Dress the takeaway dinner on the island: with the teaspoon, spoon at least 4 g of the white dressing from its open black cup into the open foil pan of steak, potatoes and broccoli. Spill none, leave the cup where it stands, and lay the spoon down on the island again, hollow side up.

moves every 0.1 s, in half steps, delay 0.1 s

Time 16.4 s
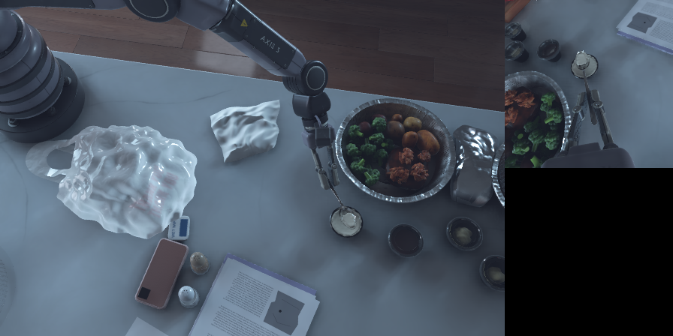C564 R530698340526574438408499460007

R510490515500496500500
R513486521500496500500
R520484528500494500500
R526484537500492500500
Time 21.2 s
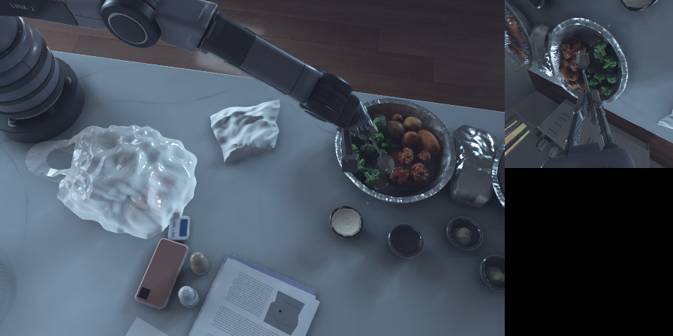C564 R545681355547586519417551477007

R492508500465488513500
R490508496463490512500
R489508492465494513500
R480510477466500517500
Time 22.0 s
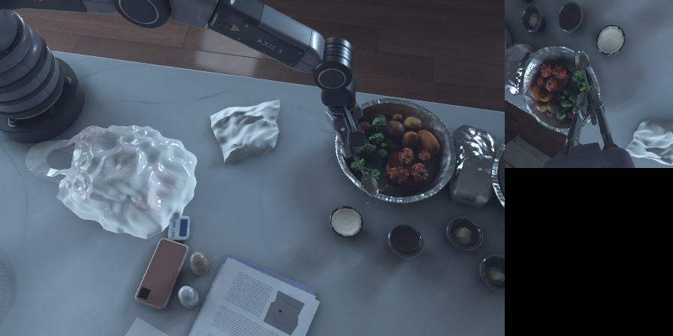C564 R537686348525594478411513455007

R473528459487506513500
R479532470493504507500
R484530479
R493524490
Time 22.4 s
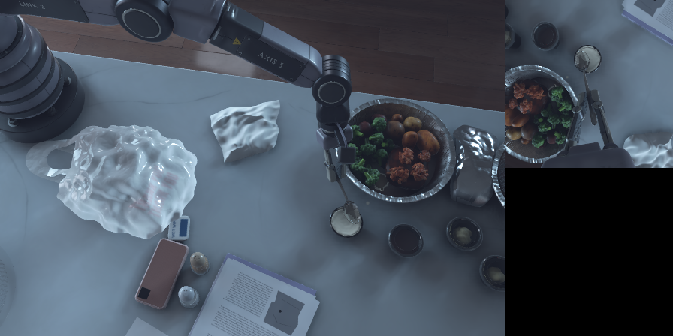C564 R532691339514593467408500460007

R496516496
R499510499
R500508500
R500510500
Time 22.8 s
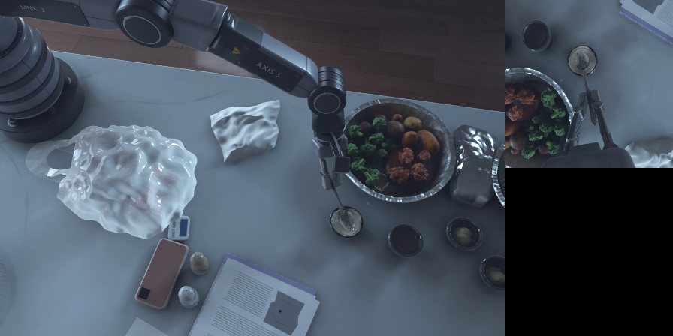C564 R530695337514593467408499460007

R500508500
R500506500
R500504500497500500500
R500506500493500499500
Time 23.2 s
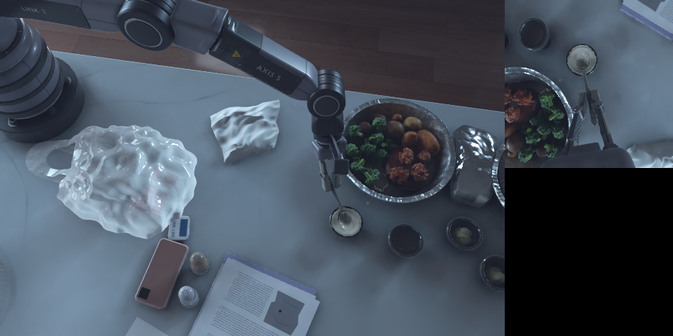C564 R530697337514593467408499460007

R499510504487500496500
R497512506480500492500
R496514507474500489500
R497514506472500486500
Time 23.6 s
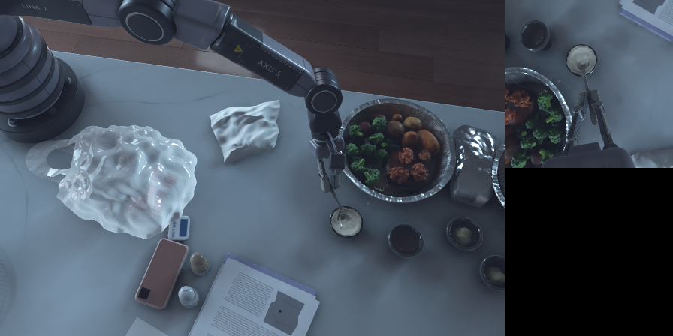C564 R530699338516590459408498460007

R499512507472500486500
R499510507473500487500
R499506504476500490500
R499496501486500494500
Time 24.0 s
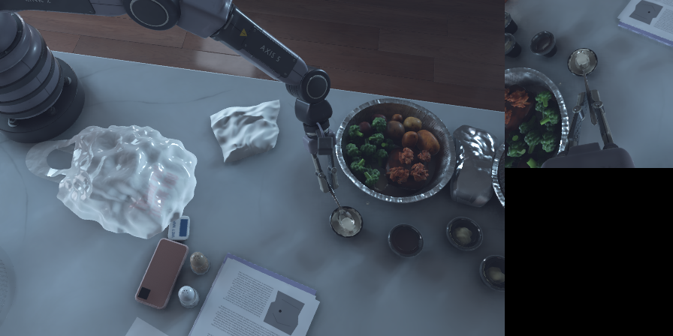C564 R530701339524577442408499460007

R500486500
R500484500
R500488500
R500490500
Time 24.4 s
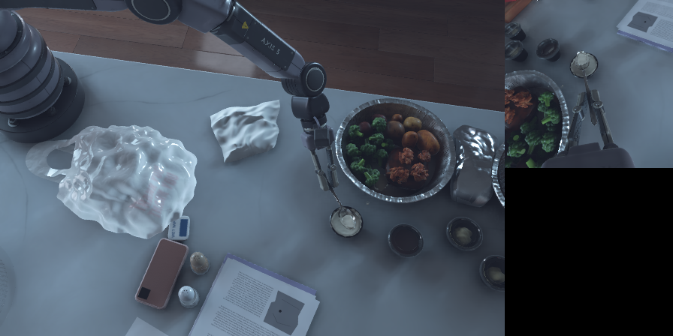C564 R529700340526573437408499460007

R500494500
hold
hold
hold
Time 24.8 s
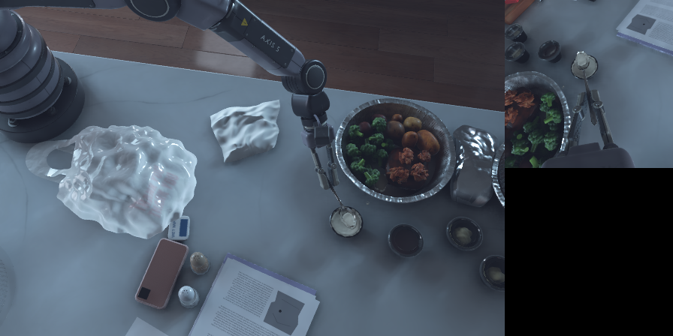C564 R529698340526573437408499460007

hold
hold
hold
R503496503500498500500
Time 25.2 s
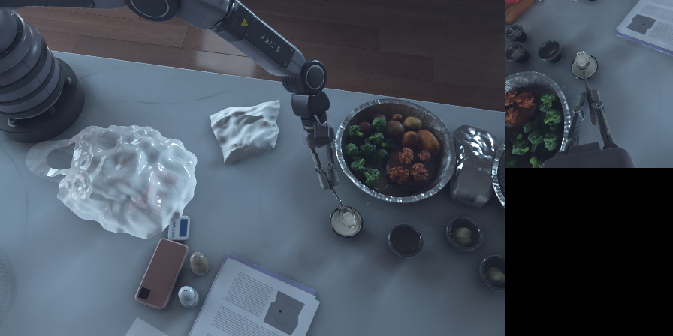C564 R529698340526573437408499460007

R504494507
R509490514500496500500
R513486521500496500500
R521484530500494500500
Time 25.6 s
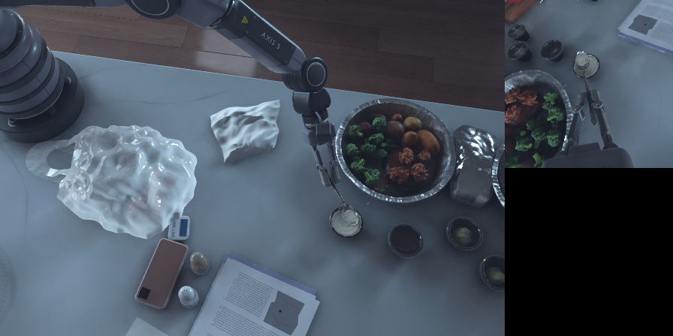C564 R530697341527573437409499459007

R526484537500492500500
R529488542500492500500
R530490546500492500500
R529492545501490499500
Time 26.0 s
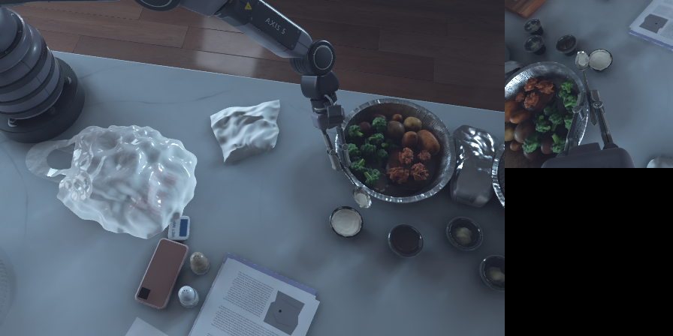C564 R536694349530573439411499454007

R527492544506490497500
R523490534511490497500
R517490525517492494500
R510486513524494493500
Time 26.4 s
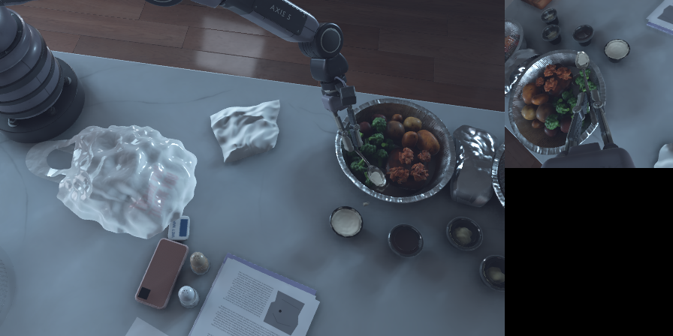C564 R542692358535575444415502448007

R504486504531494494500
R501484499535496493500
R500484497537498491500
R501484496537498491500
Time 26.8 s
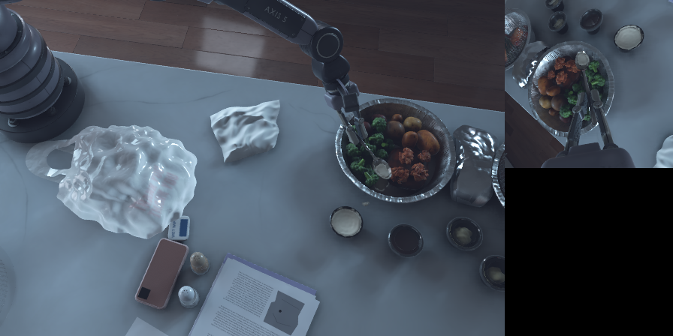C564 R543689359542583463417518447007

R503484494535500493500
R503484494537502494500
R503484494535502496500
R504484493537504497500
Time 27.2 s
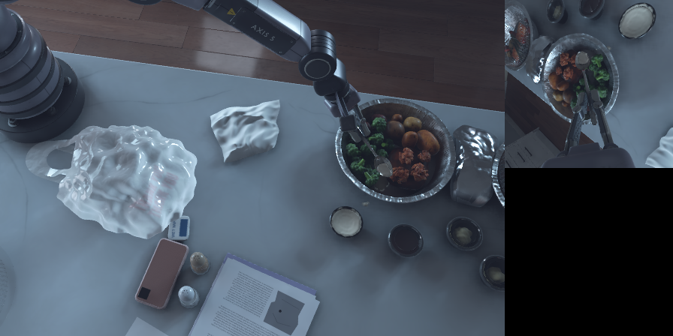C564 R543686358547587485419536454007

R506486494537504497500
R506488494537506497500
R506488494535508498500
R506488494533506498500
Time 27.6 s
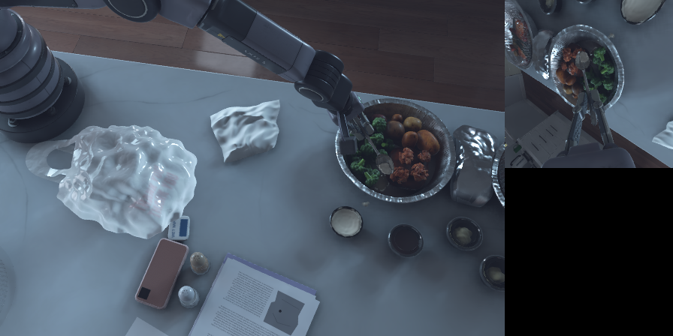C564 R544683357549587507419549468007

R506490497527506498500
R504494496518504501500
R503498497511504503500
hold
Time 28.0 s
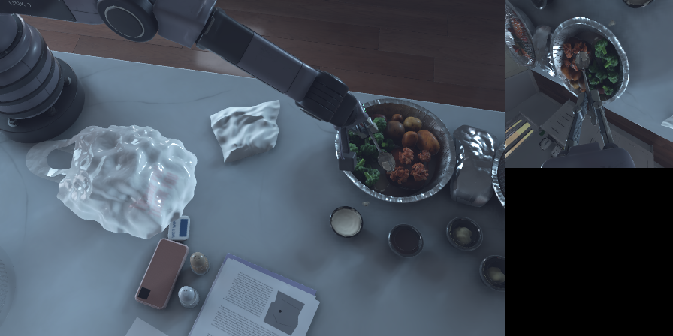C564 R545681356550584521418554482007

hold
hold
R500500500
hold
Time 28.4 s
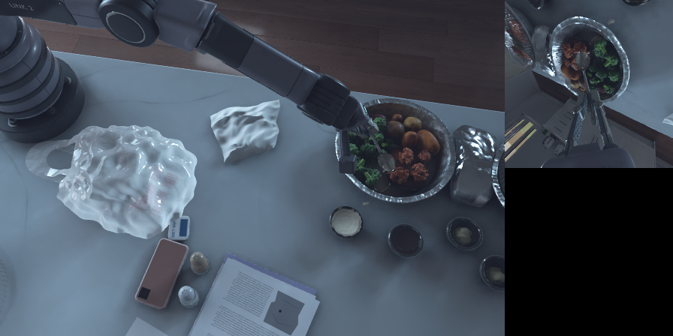C564 R545681355550584522417554484007

hold
hold
hold
hold
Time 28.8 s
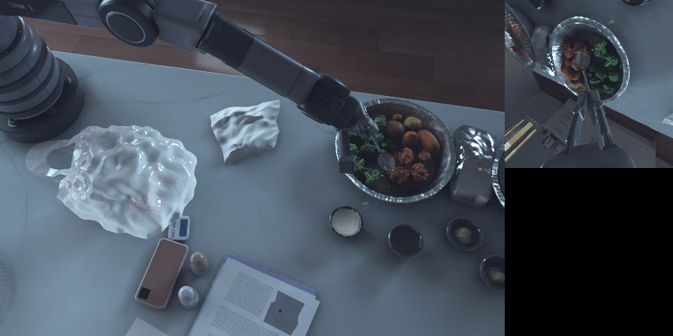C564 R546681355550584522417554484007

hold
hold
hold
hold
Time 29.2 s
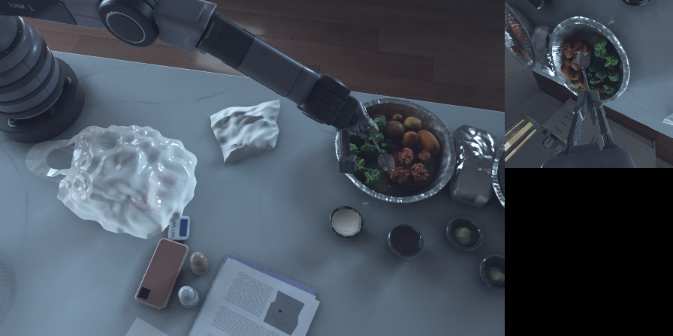C564 R546681355550584522417554484007

hold
hold
R500500500497498500500
R497502500490496501500
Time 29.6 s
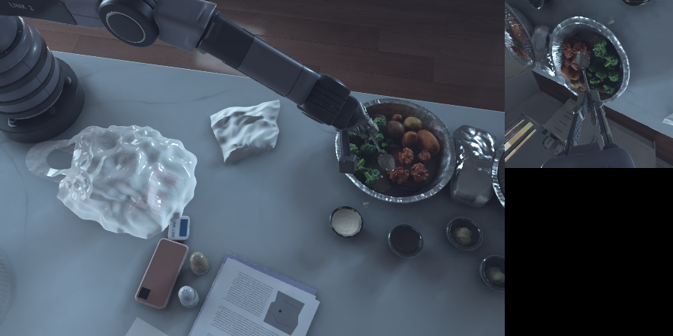C564 R546681355550584522417554484007

R494504500482492504500
R494506500475488509500
R494506500470486510500
R492508500468488510500
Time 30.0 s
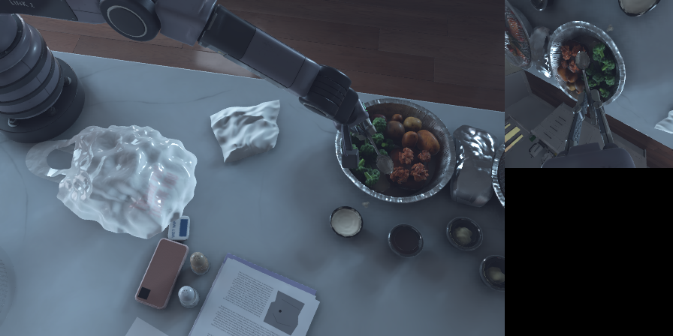C564 R545682355546588515417548473007

R491508497466490512500
R491508494468492513500
R483510483469496514500
R477512472470502516500
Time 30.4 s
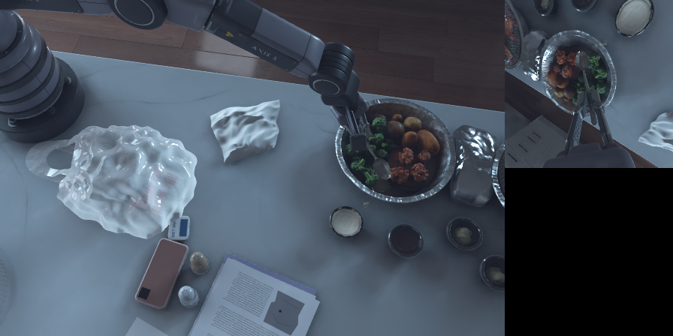C564 R543683355537593496416532457007

R471512458472508520500
R467514451473512521500
R467518451479512519500
R471522455483508514500
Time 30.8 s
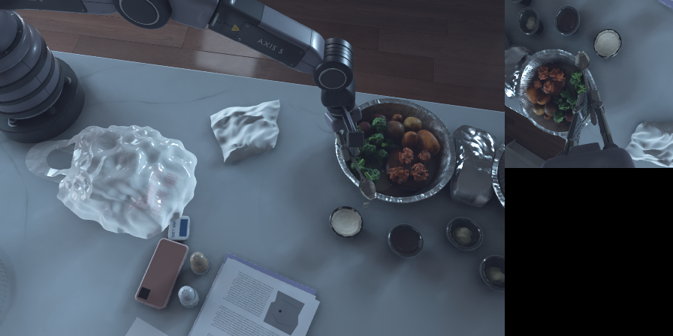C564 R537686347523594476411510456007

R477528463490506510500
R481532473494504506500
R489528483
R493522490
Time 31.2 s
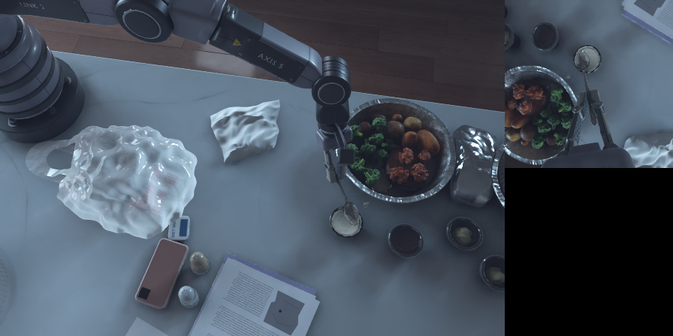C564 R532692339514593467408500460007

R496516496
R499510499
R500508500
R500508500
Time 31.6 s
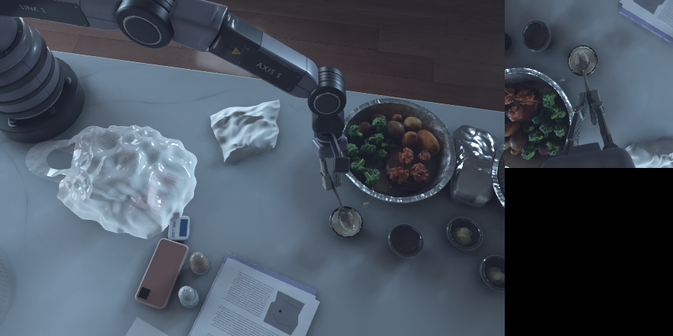C564 R530695337514593467408499460007

R500508500
R500508500
R500506500
R500504500
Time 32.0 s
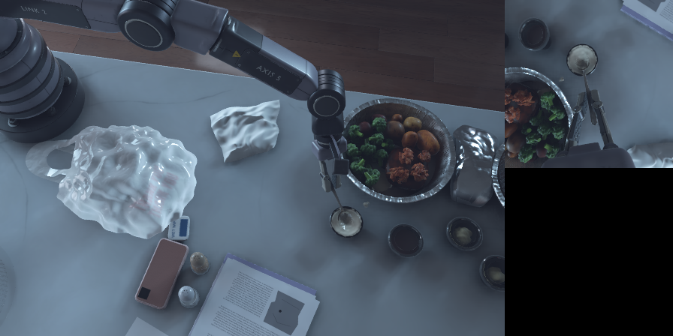C564 R530697337514593467408500460007

R499506501494500497500
R499508504486500494500
R497510506479500490500
R496512507474500489500
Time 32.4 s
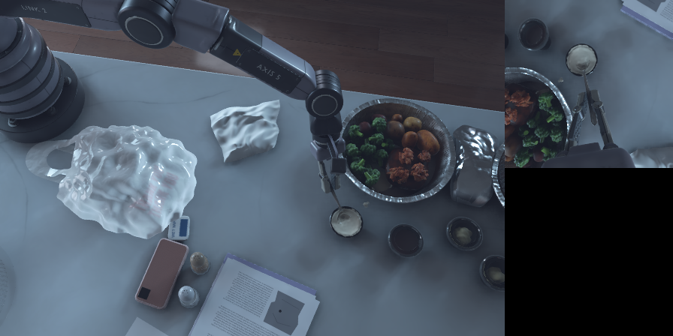C564 R530699338516591462408499460007

R497512506472500489500
R499514507472500489500
R497510506474498489500
R499506504477498489500
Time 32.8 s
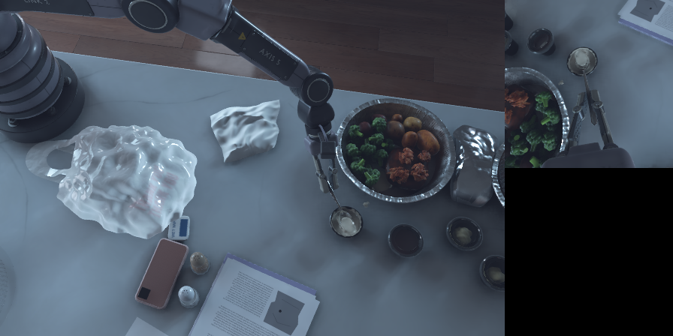C564 R530701339523581445408499460007

R501494501486500492500
R500486500
R500482500
R500488500
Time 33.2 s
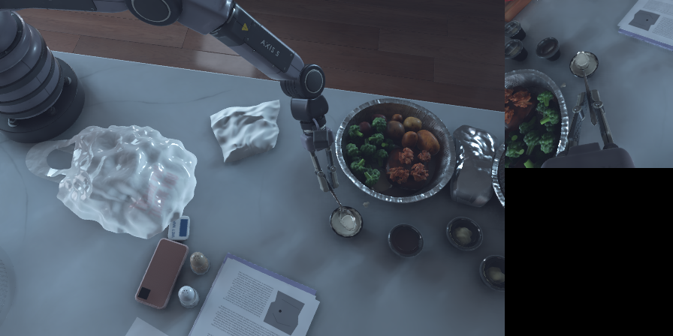C564 R530700340527573437408499460007

R500490500
hold
hold
hold
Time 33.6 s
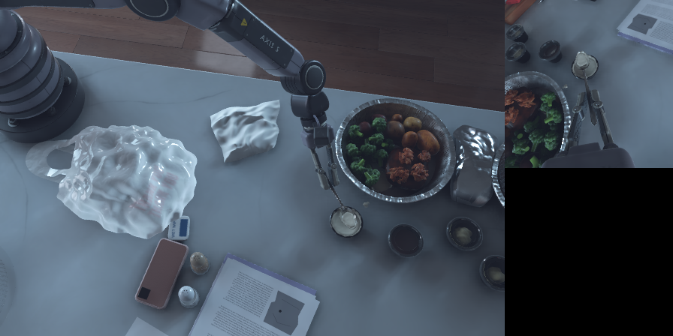C564 R530698340527573437408499460007

hold
hold
hold
R503496503
